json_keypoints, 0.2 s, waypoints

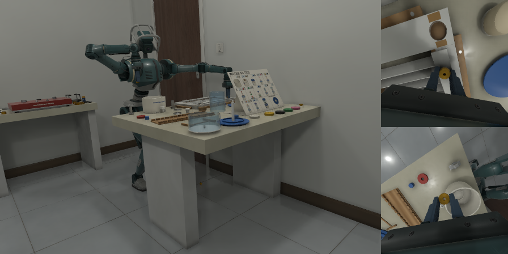R 329 -330 982, 0 1 -100, -91 42 0, 24. L 581 386 793, 0 0 -100, 80 -60 0, 24. Base. Camera 1826 -1471 1055, -66 72 -22, 75 66 -6
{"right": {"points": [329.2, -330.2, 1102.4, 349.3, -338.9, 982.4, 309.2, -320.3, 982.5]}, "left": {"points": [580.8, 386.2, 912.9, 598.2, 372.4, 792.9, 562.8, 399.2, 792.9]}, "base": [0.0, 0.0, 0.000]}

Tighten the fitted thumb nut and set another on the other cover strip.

{"right": {"points": [329.1, -330.2, 1102.7, 338.4, -333.9, 982.7, 320.0, -325.4, 982.7]}, "left": {"points": [580.0, 386.3, 913.1, 584.6, 376.6, 793.2, 576.4, 394.9, 793.1]}, "base": [-0.1, 0.0, 0.000]}
